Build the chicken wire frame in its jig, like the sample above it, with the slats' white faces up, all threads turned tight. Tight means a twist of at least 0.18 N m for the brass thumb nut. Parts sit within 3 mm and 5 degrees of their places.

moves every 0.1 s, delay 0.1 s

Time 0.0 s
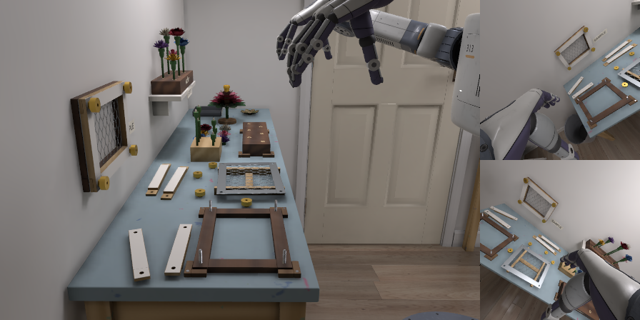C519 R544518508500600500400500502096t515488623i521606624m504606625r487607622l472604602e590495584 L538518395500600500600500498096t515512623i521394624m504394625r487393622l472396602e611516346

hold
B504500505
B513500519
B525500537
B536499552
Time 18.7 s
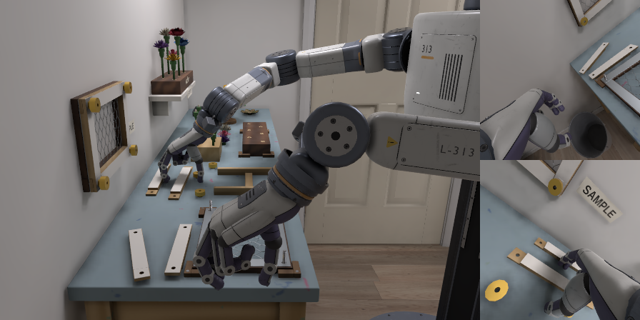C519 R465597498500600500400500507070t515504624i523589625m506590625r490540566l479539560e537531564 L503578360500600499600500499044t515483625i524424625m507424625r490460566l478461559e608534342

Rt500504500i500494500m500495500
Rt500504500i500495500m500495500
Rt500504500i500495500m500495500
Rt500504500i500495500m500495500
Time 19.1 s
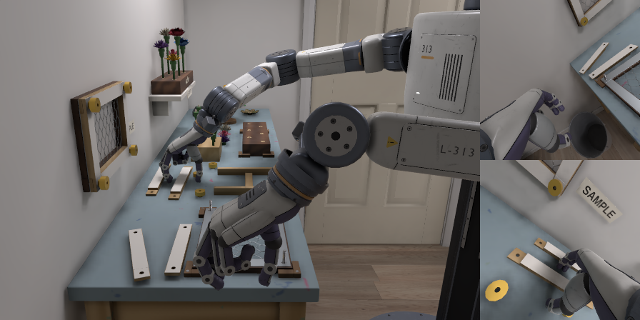C519 R465597498500600500400500507058t515509624i523582625m506584625r490540566l479539560e537531564 L503578360500600499600500499044t515483625i524424625m507424625r490460566l478461559e608534342

R499500500t500504500i500495500m500495500
R498500500500499500500t500504500i500495500m500495500
R498500500t500504500i500495500m500495500
R498501500t500504500i500495500m500495500
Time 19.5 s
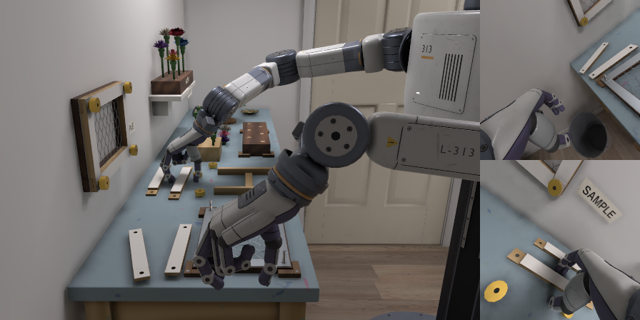C519 R464597499500600500400500506047t515514624i523576625m506577625r490540566l479539560e537531564 L503578360500600499600500499044t515483625i524424625m507424625r490460566l478461559e608534342

R498501500500499500500t500504500i500495500m500495500
R498500500t500504500i500496500m500495500
R498500501t500505500i500496500m500495500
R498500501t500505500i500496500m500495500
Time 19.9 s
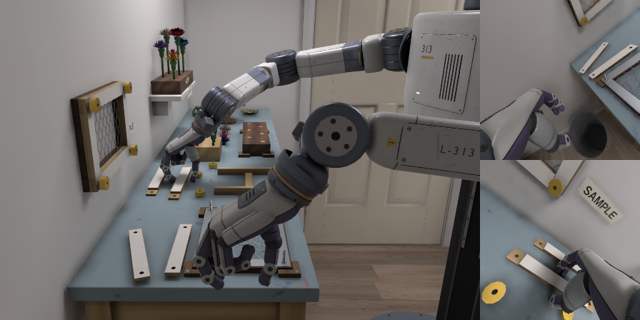C519 R464597499500600500400500505036t515518624i523570625m506571625r490540566l479539560e537531564 L503578360500600499600500499044t515483625i524424625m507424625r490460566l478461559e608534342

R498501500500499500500t500505500i500496500m500495500
R498501500t500505500i500495500m500495500
Rt500505500i500495500m500495500
Rt500506500i500495500m500495500
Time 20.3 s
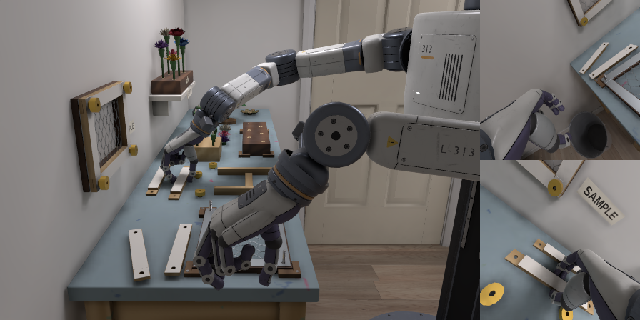C519 R463597499500600500400500504025t516524625i523564625m506564625r490540566l479539560e537531563 L503578360500600499600500499044t515483625i524424625m507424625r490460566l478461559e608534342

R499501500t499501500i500499500m500495500
Rt500506499i500498499m500498499
Rt501514496i499495498m500496497r500501498l500501498
Rt501521494i499492497m500493496r500500497l501500497
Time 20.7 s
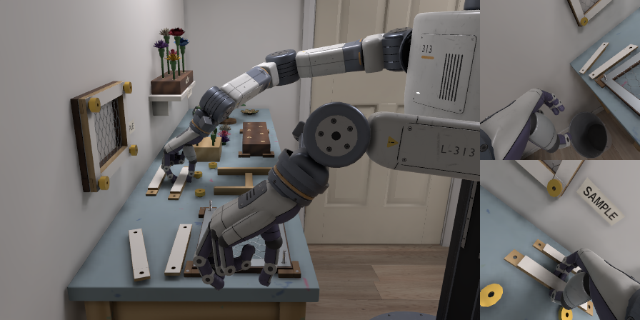C519 R463597499500600500400500504023t515524625i524562625m506562626r490540566l479539559e537531563 L503578360500600499600500499044t515483625i524424625m507424625r490460566l478461559e608534342

Rt501521494m500492496r500500497l501500497
Ri499491497m500491496r500500497l501500498
Rr500500497l500500498
R500498500r500500497l500500498
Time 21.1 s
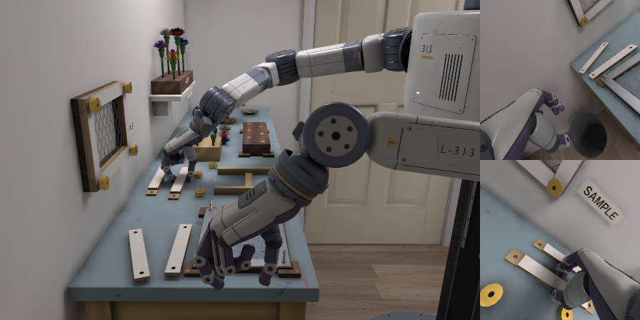C519 R463597499500600500400500504021t515526624i524562625m507562625r490540562l479539556e537531563 L503578360500600499600500499044t515483625i524424625m507424625r490460566l478461559e608534342

R500488500r500500497l500500498
R501476498
R507469491t502519495r500501497l500501498
R516469480
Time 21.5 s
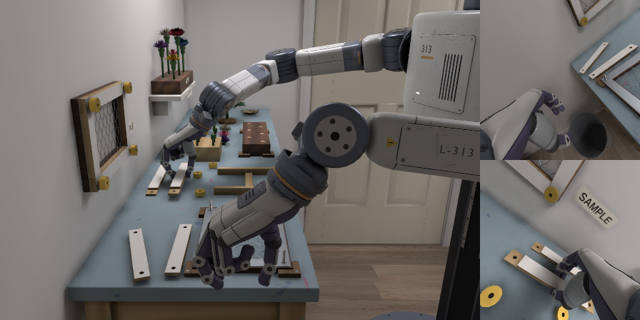C519 R463590498500600500400500504021t515526624i524562625m507562625r491540559l479539553e537528564 L503578360500600499600500499044t515483625i524424625m507424625r490460566l478461559e608534342

R526480466
R534492455500499500500r499501499l500501499
R538500450
R539501449
